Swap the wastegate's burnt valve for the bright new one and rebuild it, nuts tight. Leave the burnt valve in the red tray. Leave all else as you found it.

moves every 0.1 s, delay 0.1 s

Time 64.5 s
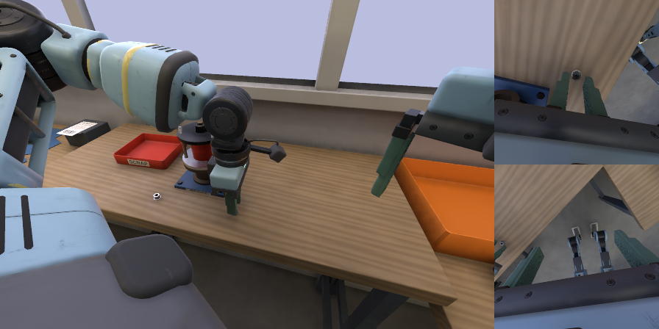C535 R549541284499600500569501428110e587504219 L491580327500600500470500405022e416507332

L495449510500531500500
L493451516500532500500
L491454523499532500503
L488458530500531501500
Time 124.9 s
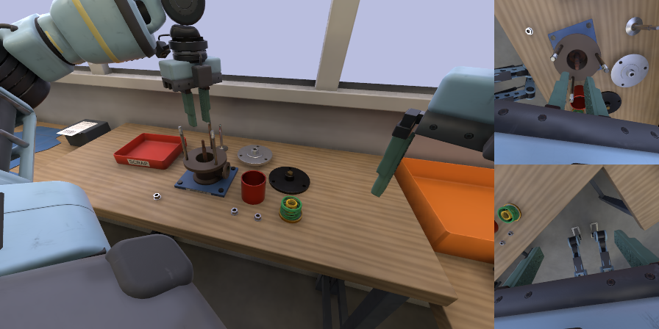C535 R549540284499600500569501428110e587504219 L472550358499600500571500571025e404517331

L500529501
L500527501
L500526500
L499526500
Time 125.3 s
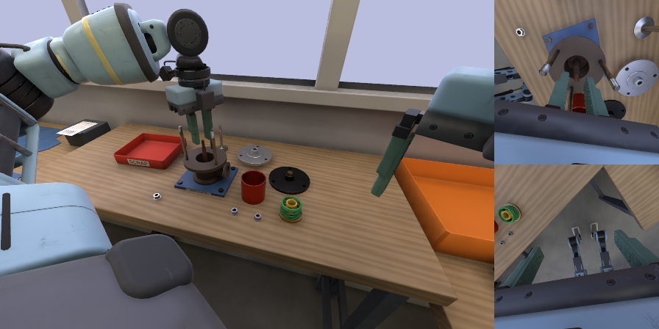C535 R549540284499600500569501428110e587504219 L472563358499600500571501571025e402522332

L500519500
L500511500
L500505500
hold
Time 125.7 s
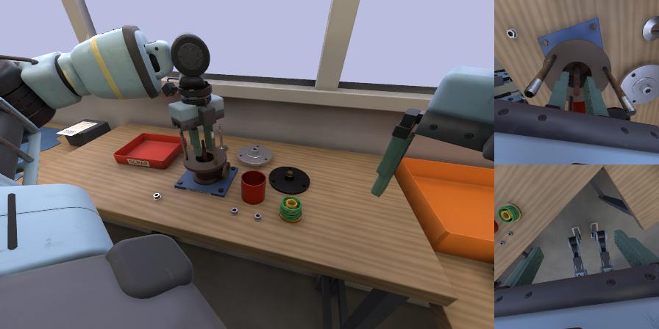C535 R549540284499600500569501428110e587504219 L472569358500600500571500571025e401525332

hold
L500500500500500500475
hold
hold
hold
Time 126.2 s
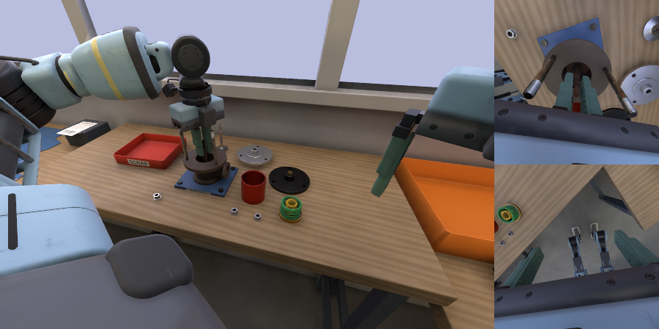C535 R549540284499600500569501428110e587504219 L472569358500600500571500571009e401525332

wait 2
L500495500
L500488500
L500478500
L500470500
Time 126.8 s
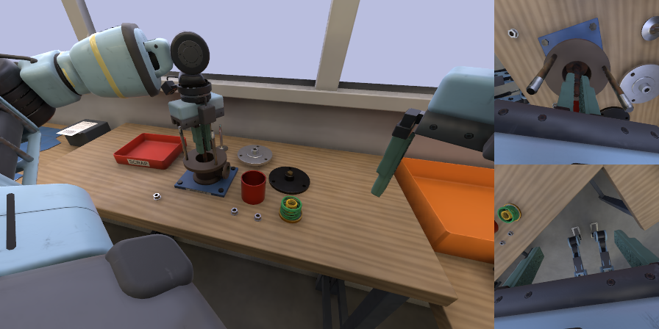C535 R549540284499600500569501428110e587504219 L472565358500600500571501571009e401523332

L500466499
L501464499e507486499
L500460500
L499457501e508477494
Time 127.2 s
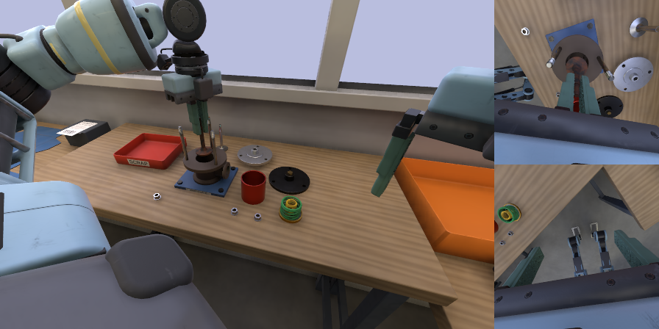C535 R549541284499600500569501428110e587504219 L472550358500600500571500571009e404516331

L495452503e507467487
L489452506e506463482
L477466514e498473481
L465486523e490487484
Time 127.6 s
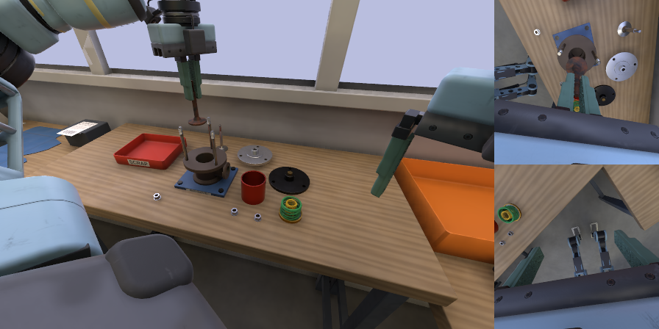C535 R549541284499600500569501428110e587504219 L468530361500600500571500571009e406502324

L459505527e484498487
L459519527501500500500e482504490
L461526526e483505491
L462529525e485509495
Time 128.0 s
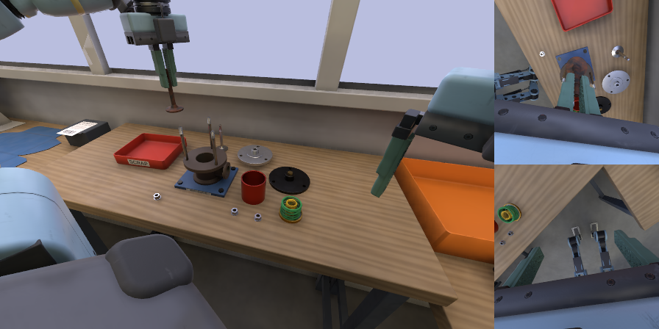C535 R549541284499600500569501428110e587504219 L451534372500600500571500571009e399503319

L463531523e485518501
L464534522
L467536521
L472537518
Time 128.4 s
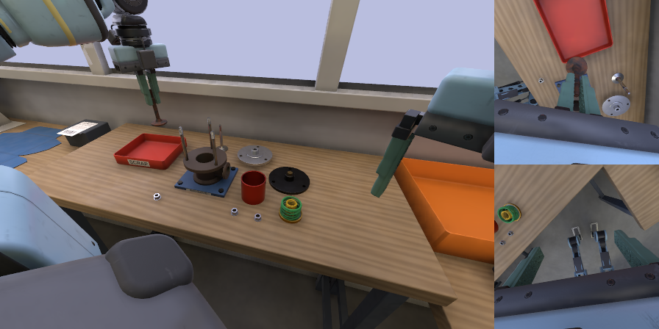C535 R549541284499600500569501428110e587504219 L435548382500600500571500571009e392514321

L482535512
L490530506
L496517502
hold
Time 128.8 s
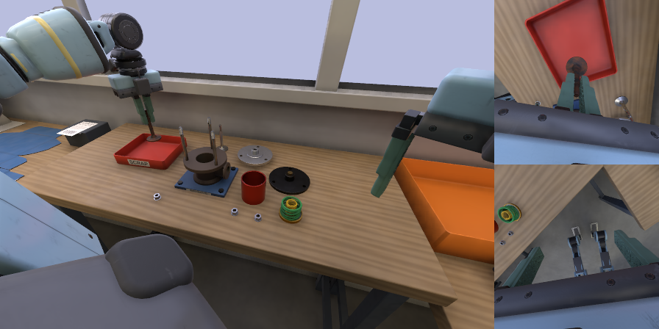C535 R549541284499600500569501428110e587504219 L428563387500600500571500570009e389522322

hold
hold
L500500500
L500507500
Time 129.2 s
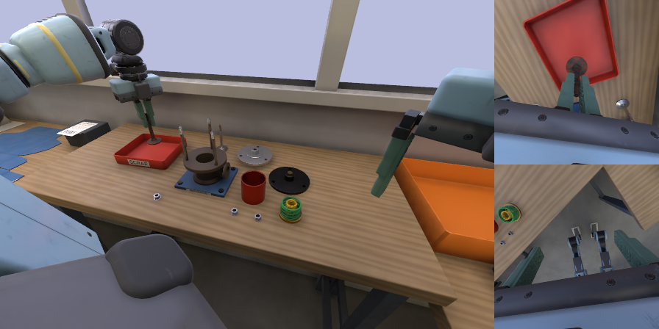C535 R549541284499600500569501428110e587504219 L428563387500600500571500570009e389522322

L500519500
L500525500500500501500e497507500
L500525500
L500519500
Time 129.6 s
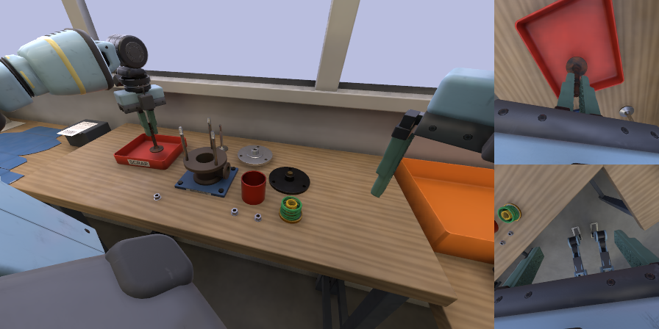C535 R549541284499600500569501428110e587504219 L428573387499600500571501570009e388526322

L500511500
L500505500500500500515
L500502500
hold
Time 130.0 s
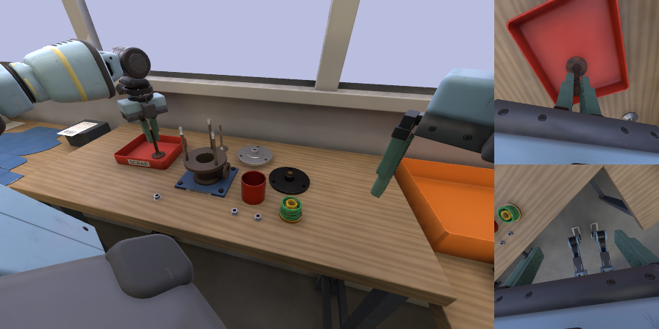C535 R549541284499600500569501428110e587504219 L428576387499600500571501570024e387526322

hold
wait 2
L500489500
L500479500
L500476499
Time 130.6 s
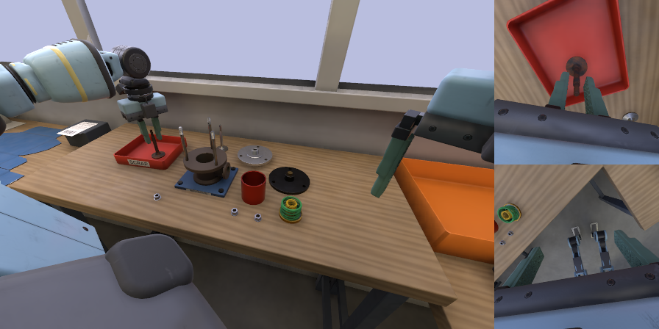C535 R549541284499600500569501428110e587504219 L428573387499600500571500570024e388525322

L503477500
L512475503
L522475505
L534479508e529466508
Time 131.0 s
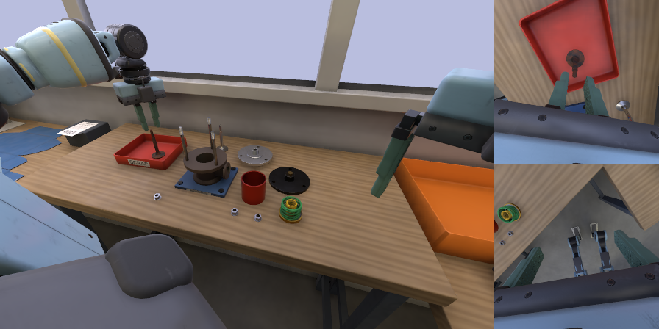C535 R549541284499600500569501428110e587504219 L431562388499600500571501571024e393519324

L543485510500500499500e536465510
L548491511
L548496511
L547500511
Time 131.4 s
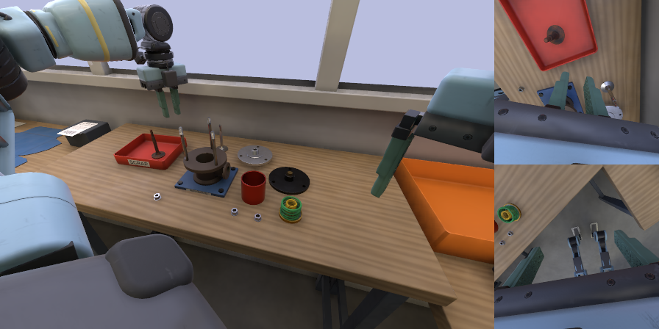C535 R549541284499600500569501428110e587504219 L450556392499600500571501571024e410507329

L546502510
L545506510
L542511510
L531516508500500499500
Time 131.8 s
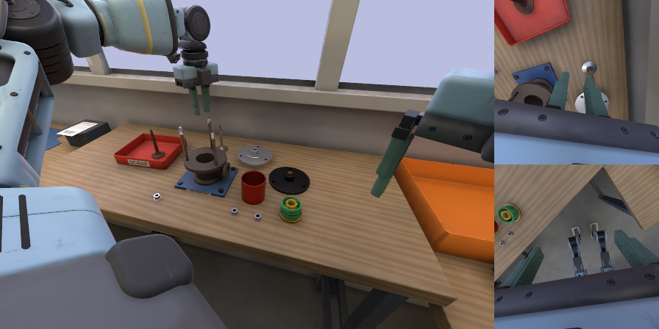C535 R549541284499600500569501428110e587504219 L470558397499600500571501571024e428505334

L519517505
L508511502
hold
hold
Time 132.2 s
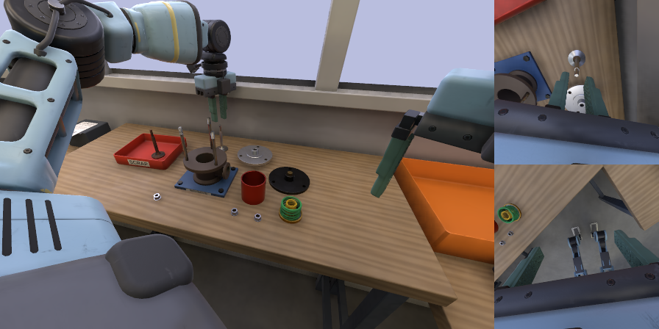C535 R549541284499600500569501428110e587504219 L477563398500600500570500571024e432506336

L500500500
L500502500
L500512500
L499523500
L499526500
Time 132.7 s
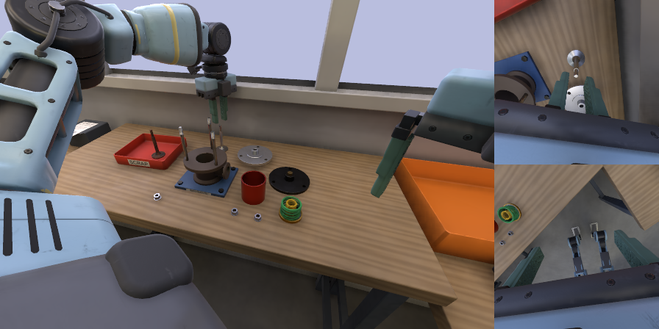C535 R549541284499600500569501428110e587504219 L477567398500600500570500571024e431508337

L500522500
L500515500
L500510500
hold
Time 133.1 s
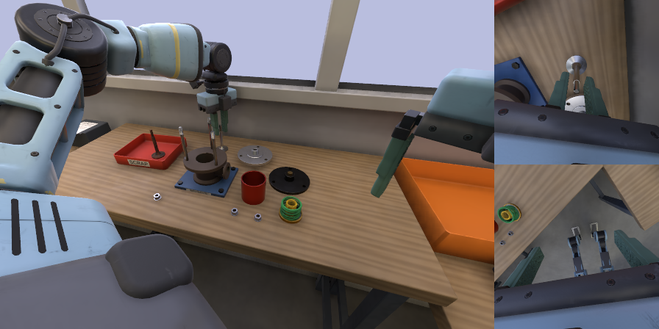C535 R549541284499600500569501428110e587504219 L477575398500600500570500571024e431510338

L500502500
L500500500500500500476
hold
hold
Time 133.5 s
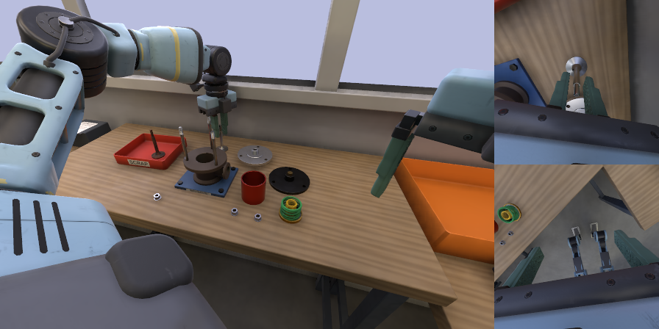C535 R549541284499600500569501428110e587504219 L477576398500600500570500571010e431510338

hold
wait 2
L500496500
L500489500
L501474499
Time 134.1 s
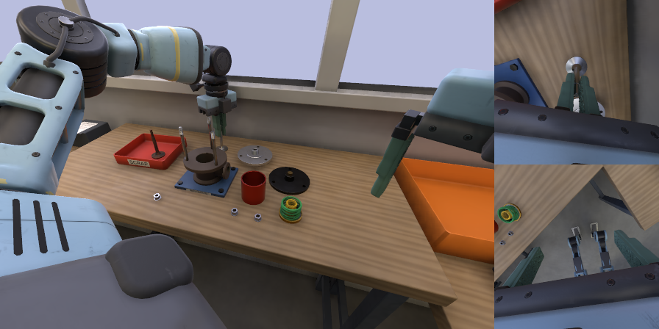C535 R549541284499600500569501428110e587504219 L477575398500600500570500571009e431510338

L500461498
L500452495
L499449491
L498450485
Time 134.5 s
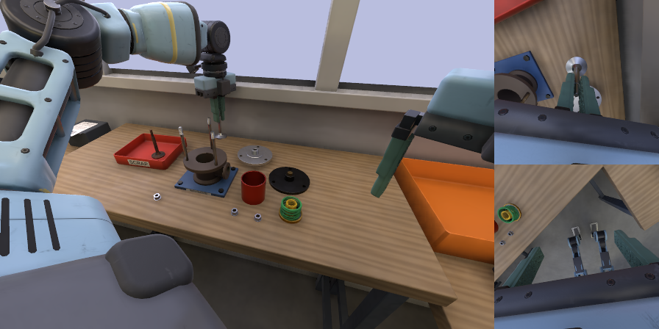C535 R549541284499600500569501428110e587504219 L477557397500600500570500571009e431503334

L497453479
L496458471
L495463465
L494469460e478483479
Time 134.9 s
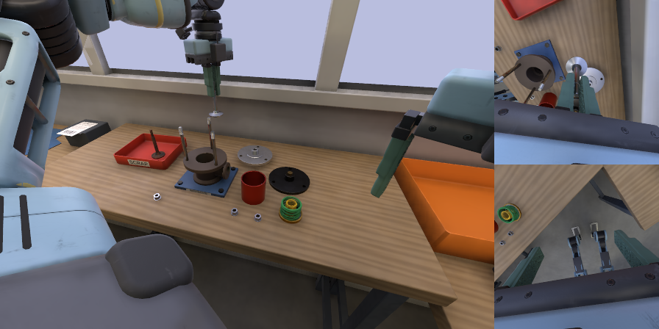C535 R549541284499600500569501428110e587504219 L475538386500600500570500571009e425495327

L494474456
L493485453
L493498454
L495520467
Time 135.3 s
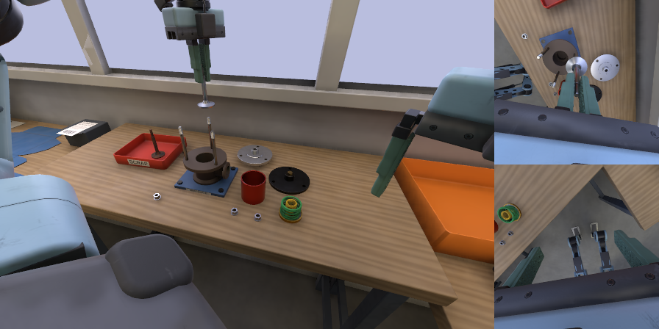C535 R549541284499600500569501428110e587504219 L473528367500600501570500571009e413491318

L498538481
L499542492
L500536498
L500534500
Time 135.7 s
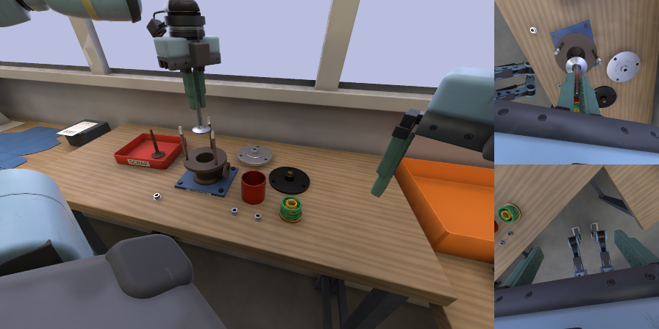C535 R549541284499600500569501428110e587504219 L472543359500600500571500571009e406497320

L500534500
L500521500
L500506500
hold
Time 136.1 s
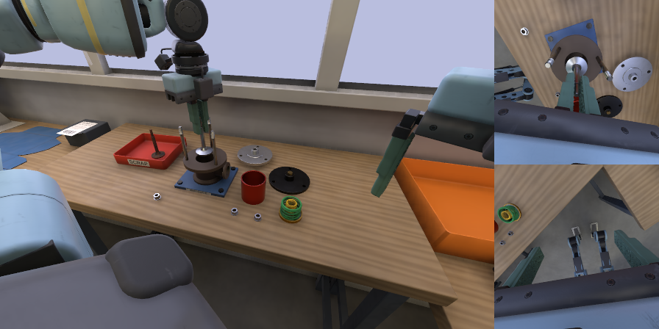C535 R549541284499600500569501428110e587504219 L472555359500600500571500571009e404501322

hold
L500500500
L500501500
L500505500
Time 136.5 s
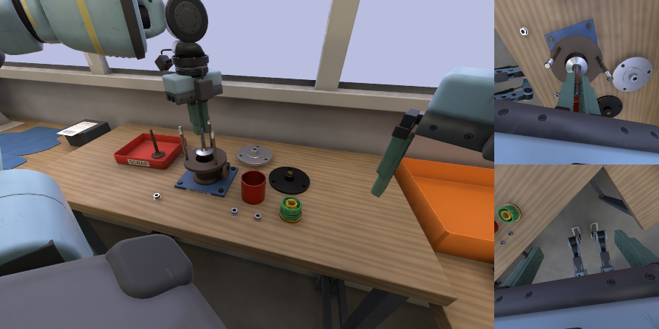C535 R549541284499600500569501428110e587504219 L472555359500600500571500571009e404501322

L499510499
L499513500
L500515500
L500520500
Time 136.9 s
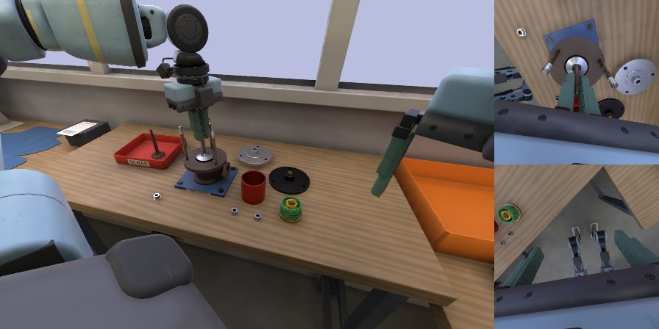C535 R549541284499600500569501428110e587504219 L472560358500600500571500571009e403503323

L500524500
L500518500
L500510500
L500505500
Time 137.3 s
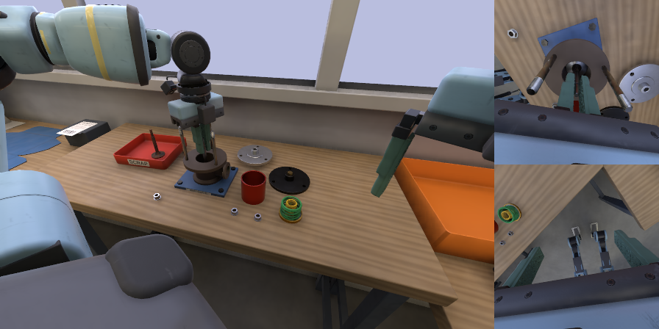C535 R549541284499600500569501428110e587504219 L472568358500600500571500571009e403506324

L500503500
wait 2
L500501500500500501515
hold
L500501500500500500500
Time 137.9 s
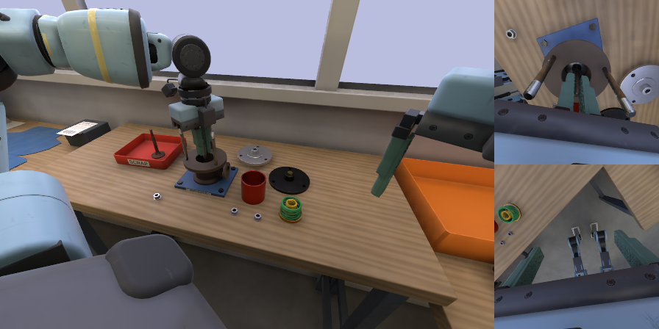C535 R549541284499600500569501428110e587504219 L472569358499600500571501571018e403506325

hold
hold
L500500500
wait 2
L500485500
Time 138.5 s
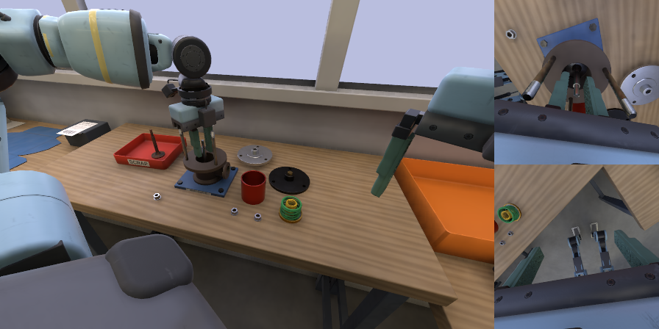C535 R549541284499600500569501428110e587504219 L472569358500600500571500571024e403506325

L500470500
L500464499
L501464500
L505464503
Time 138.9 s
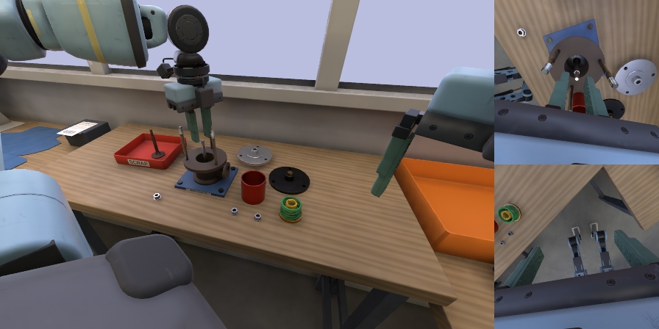C535 R549541284499600500569501428110e587504219 L472555359500600500571500571024e404501322

L510465507500500500504
L521474516
L532487525
L537504529500501500500
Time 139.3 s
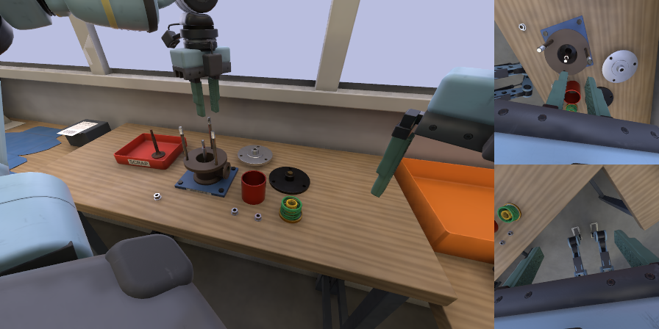C535 R549541284499600500569501428110e587504219 L480543366499600500570501571028e417493323

L536516528500501500505
L533525526e535513520
L530531524501500499503e530520521
L526536523e526523520
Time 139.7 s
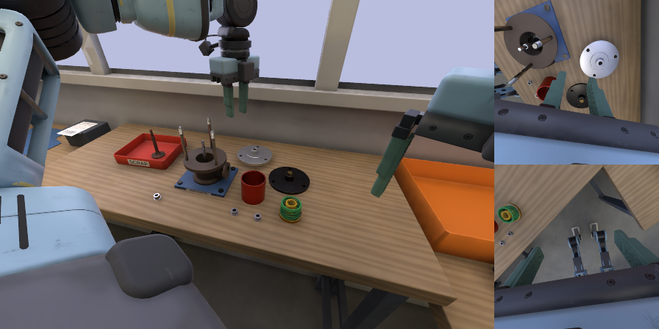C535 R549541284499600500569501428110e587504219 L495553377499600499571501570036e434498331

L523539520e524522517
L519542516e520520514
L514543512
L508538507
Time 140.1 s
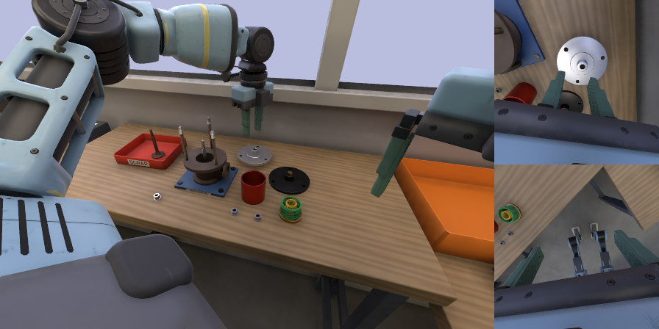C535 R549541284499600500569501428110e587504219 L504571384500600500571500570036e444507337

L504530503
L501516501
hold
hold
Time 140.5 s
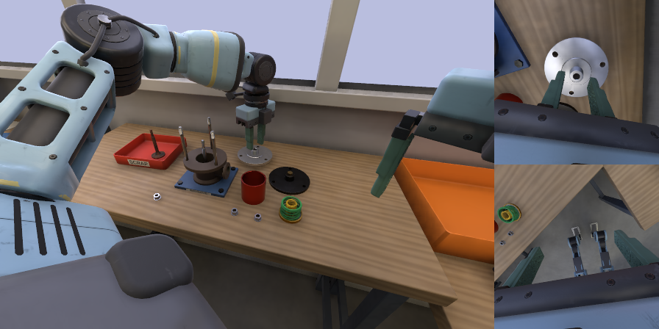C535 R549541284499600500569501428110e587504219 L505579385500600500571500570036e445510339

L500500500
hold
L500504500
L500512500
L499515500
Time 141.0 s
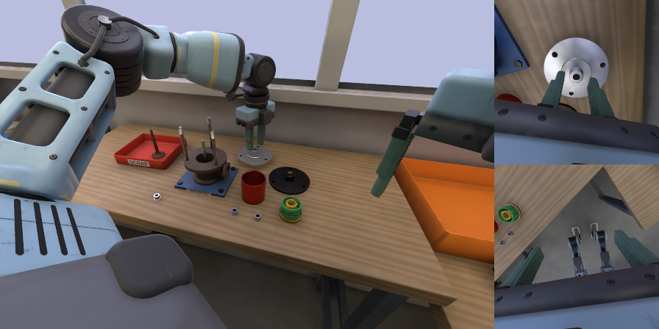C535 R549541284499600500569501428110e587504219 L505581385500600500571500570036e445511339

L499513500
L500508500
hold
hold
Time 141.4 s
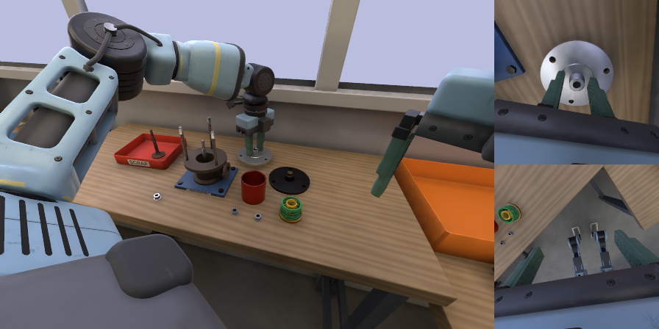C535 R549541284499600500569501428110e587504219 L505585385500600500571500570036e445512340

L500500500500500500464
hold
hold
hold
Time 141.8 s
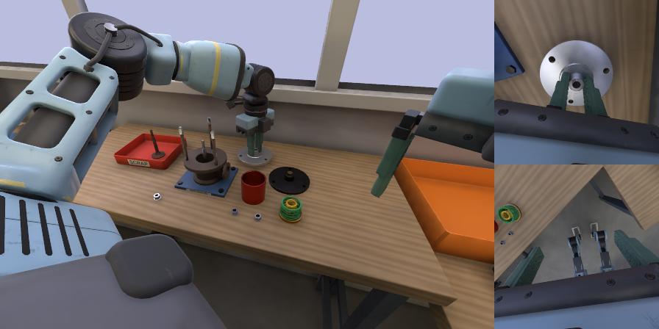C535 R549541284499600500569501428110e587504219 L505585385500600500571500570022e445512340

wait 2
L500496500
L500489500
L499473499
L498458497
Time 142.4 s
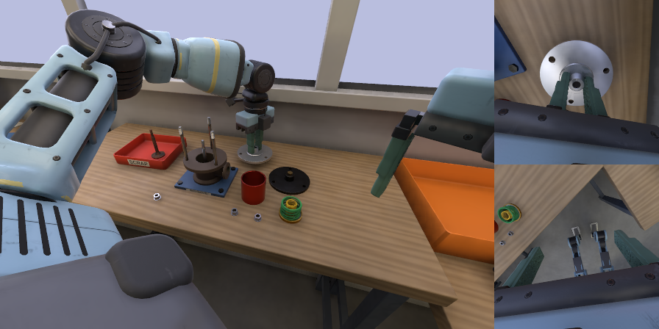C535 R549541284499600500569501428110e587504219 L504580385500600500571500570022e444510339

L495448495
L492446493
L487448490
L483450486
